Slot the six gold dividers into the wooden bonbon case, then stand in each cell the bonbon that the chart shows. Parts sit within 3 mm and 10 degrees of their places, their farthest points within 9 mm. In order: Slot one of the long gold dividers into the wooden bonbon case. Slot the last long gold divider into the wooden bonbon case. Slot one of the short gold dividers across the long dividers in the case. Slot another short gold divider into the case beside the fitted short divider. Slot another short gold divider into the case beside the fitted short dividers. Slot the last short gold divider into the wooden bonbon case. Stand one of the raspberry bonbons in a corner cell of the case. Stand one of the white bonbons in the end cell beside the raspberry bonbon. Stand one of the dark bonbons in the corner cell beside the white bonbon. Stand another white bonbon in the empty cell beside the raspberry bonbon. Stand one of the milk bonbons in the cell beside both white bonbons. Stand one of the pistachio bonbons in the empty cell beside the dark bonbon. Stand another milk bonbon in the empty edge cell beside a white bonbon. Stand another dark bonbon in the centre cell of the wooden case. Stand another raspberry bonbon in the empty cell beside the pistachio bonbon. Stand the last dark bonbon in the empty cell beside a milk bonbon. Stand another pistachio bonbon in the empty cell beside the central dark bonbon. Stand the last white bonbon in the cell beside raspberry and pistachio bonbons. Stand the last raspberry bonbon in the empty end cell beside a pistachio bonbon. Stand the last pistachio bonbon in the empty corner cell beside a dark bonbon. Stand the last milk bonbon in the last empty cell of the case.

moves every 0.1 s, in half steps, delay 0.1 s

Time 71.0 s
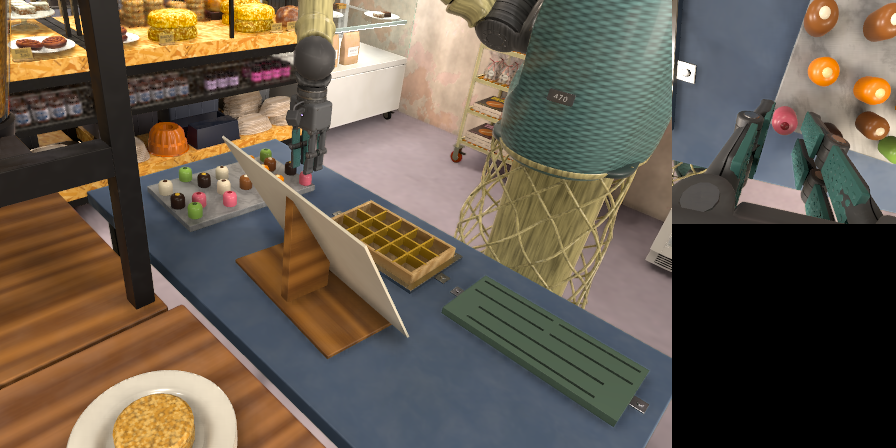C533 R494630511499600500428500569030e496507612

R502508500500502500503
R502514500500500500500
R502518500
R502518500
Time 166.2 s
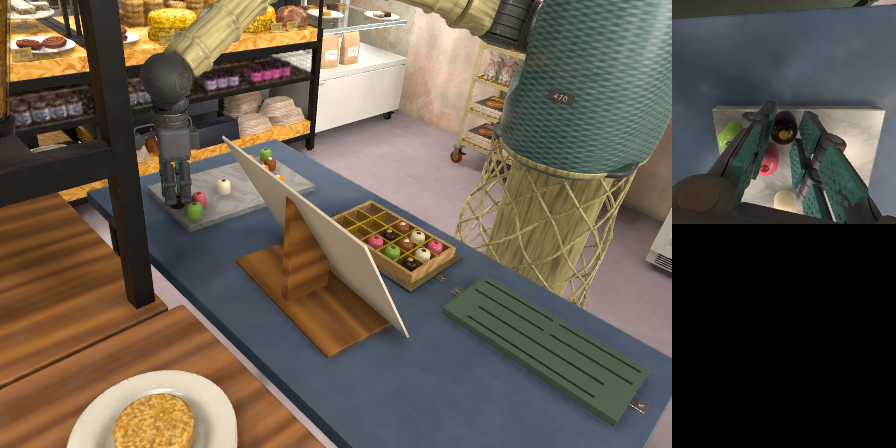C533 R430636475500600500456500590025e492530566

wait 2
R502486500
R502470500
R504450500
R512442501e504472519
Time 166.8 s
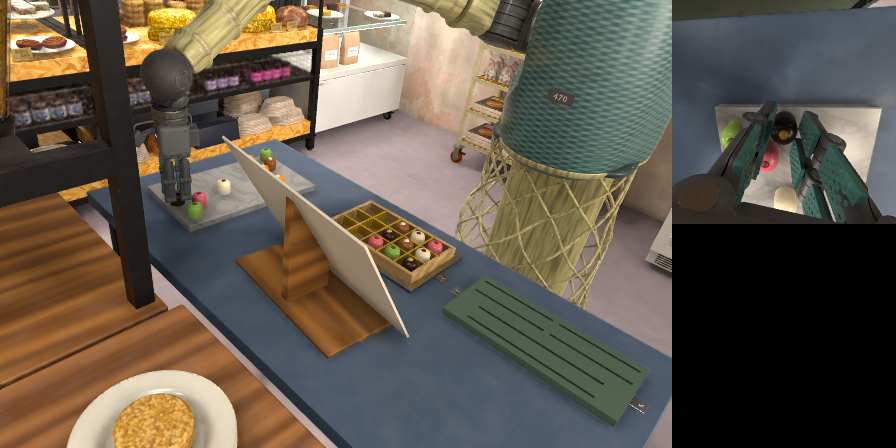C533 R430633475500600500457500590025e492528567

R541452507500496500500e502464534
R575470515500492500500
R597486518500490500500
R605494517502492498500
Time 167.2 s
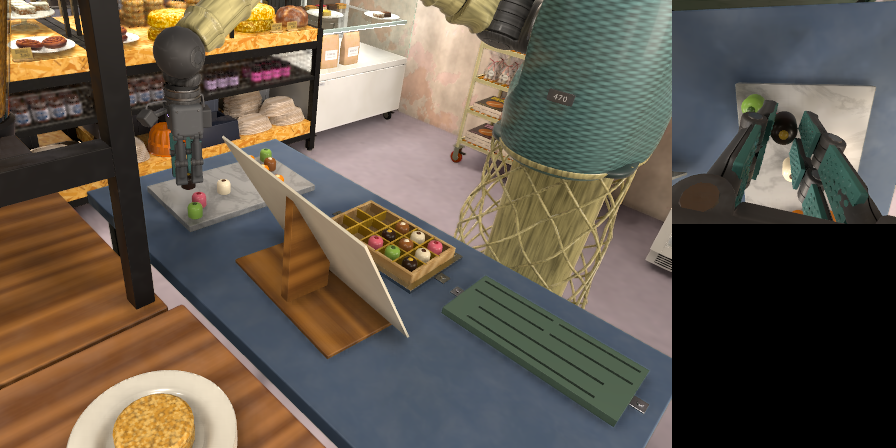C533 R439624476499600499454500589025e493520574

R607498515502492498500e508464537
R607500513500490498500e506470533
R605500513500490498500e507472523
R608500509502490498500e510470515
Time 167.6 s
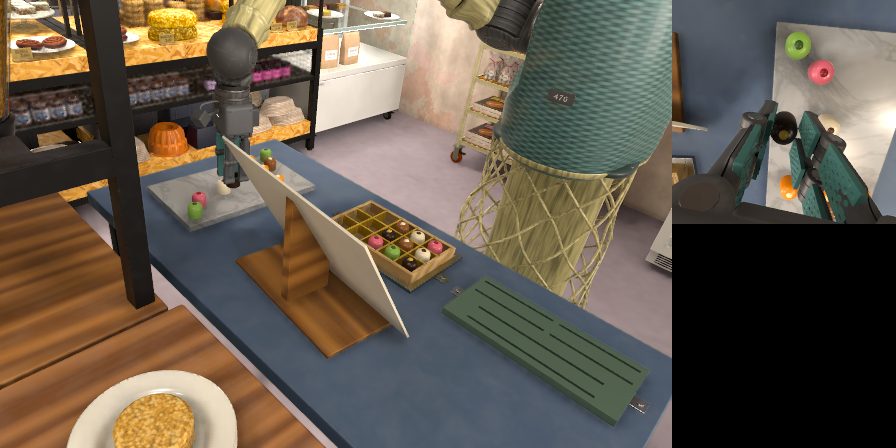C533 R461623480499600499448500585025e495511582

R608500505500490500500e511472507
R608500503500490500500e512474501
R608500503500490498500e513474494
R607500501502490498500e514476486
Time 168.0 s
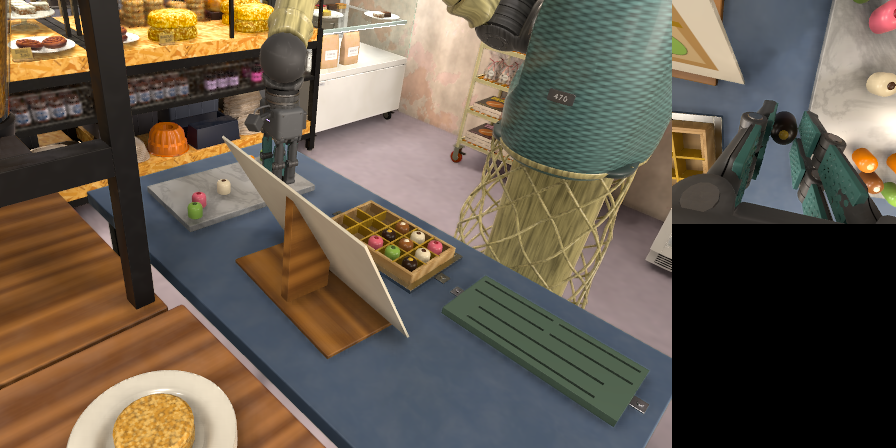C533 R484624481499600499442500581025e497504584

R607502495502490498500
R606500493500490498500
R608500493500490498500e518476470
R606500491500492500500e518480466
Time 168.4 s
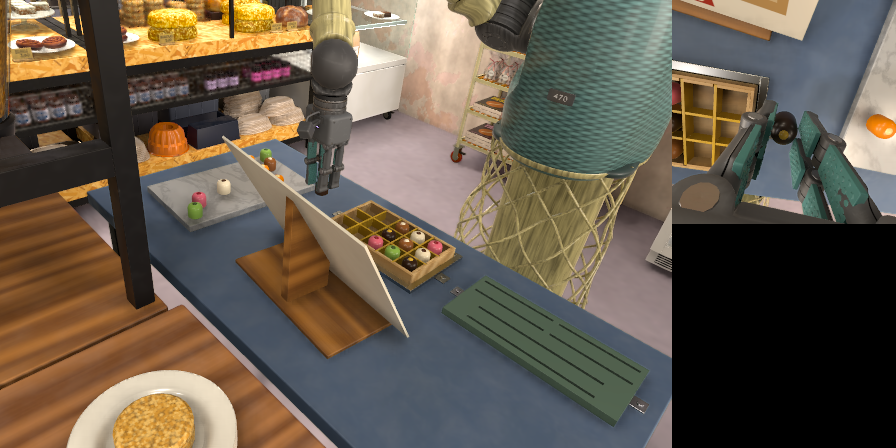C533 R506624481499600500436500577025e501498579

R606500487500492500500e521480458
R603502484500490498500e524480453
R590514487500490498500e520488448
R572528489500492498500e514500449
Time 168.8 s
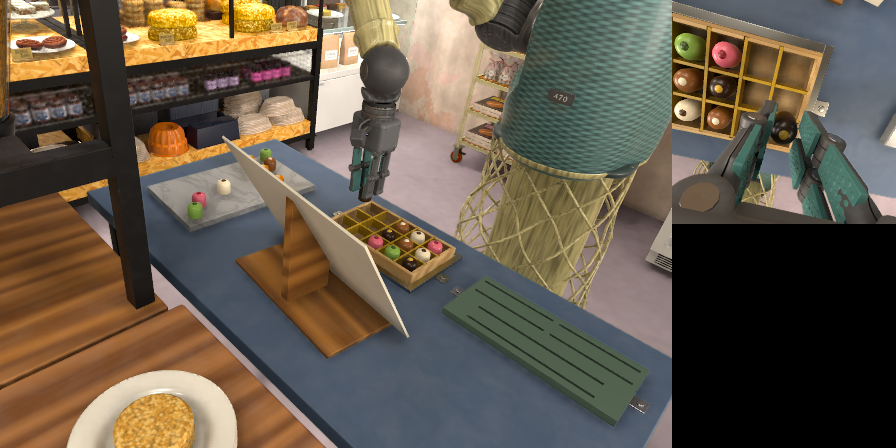C533 R529624478499600500431499572025e506493570

R539534493e507510463
R514532498e498514480
R502516500
R500504502
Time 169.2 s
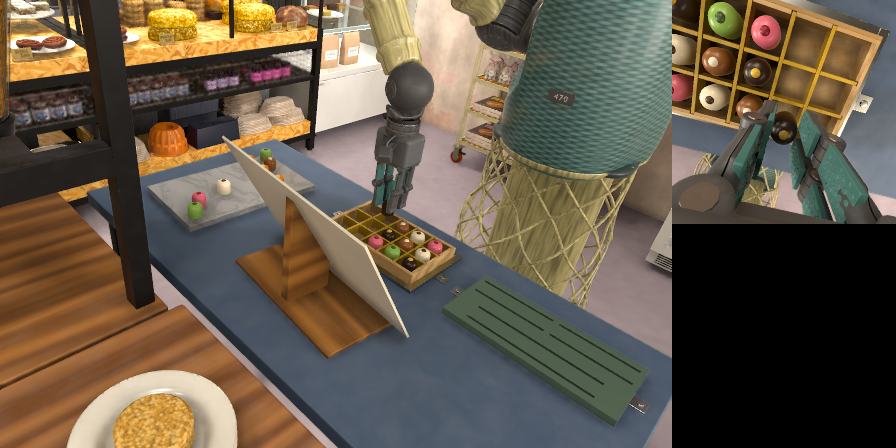C533 R539630476500600500428500570025e508494562

R500500500
hold
hold
hold
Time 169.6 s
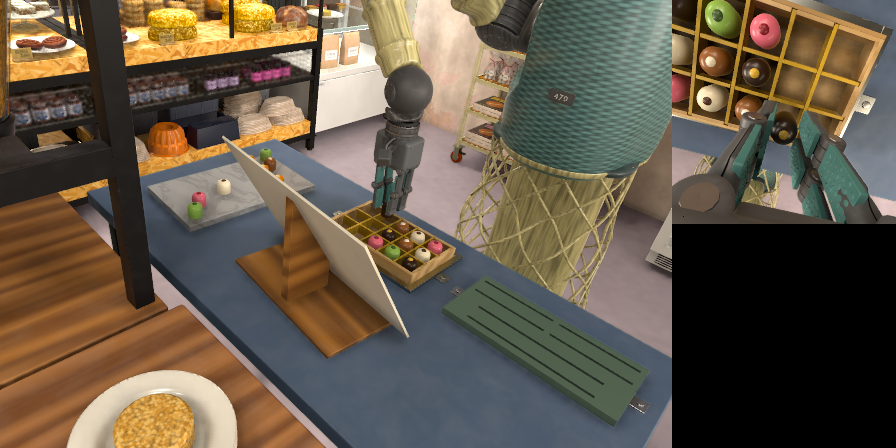C533 R539631476500600500428500570025e508495562

R502508500
R502516500
R500524500
R500524500
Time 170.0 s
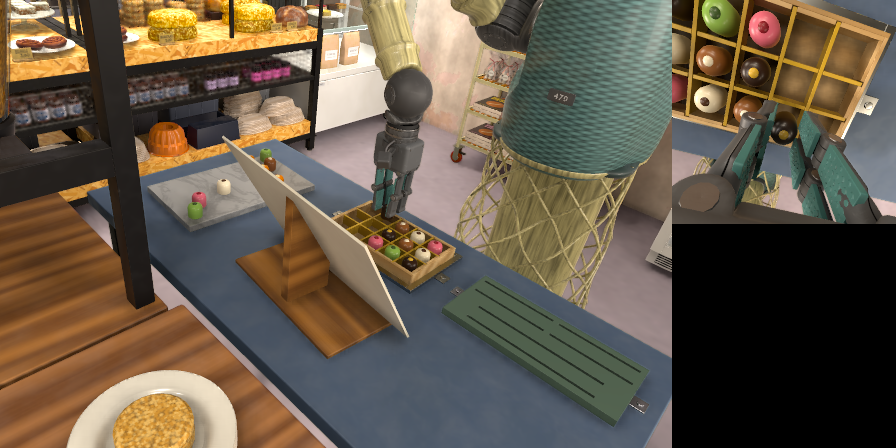C533 R539633477500600500429500570025e508495560

R500518500
R500512500e497510496
Re496508500
R502502500
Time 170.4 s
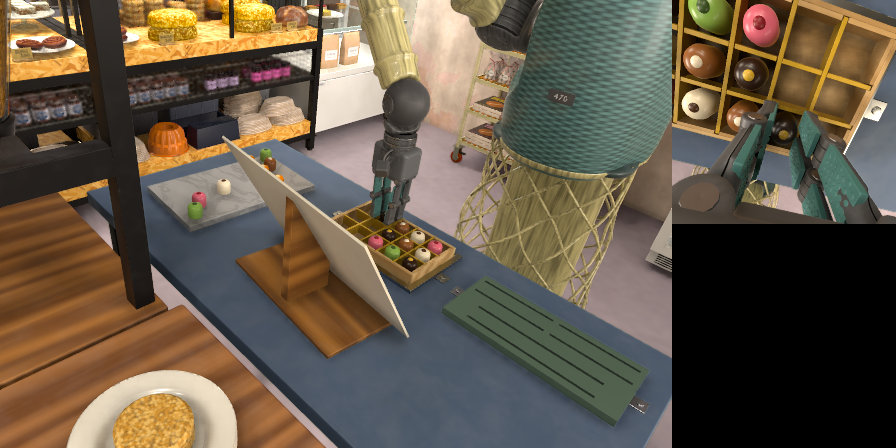C533 R539637477500600500428500570025e508497558

hold
hold
hold
R500500500500498500510
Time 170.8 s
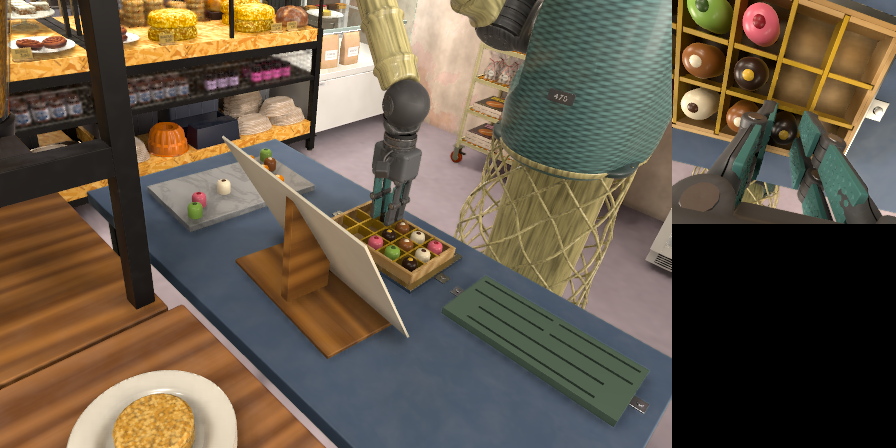C533 R539637477500600500428500570025e507498558

R500500500500498500503
hold
hold
hold
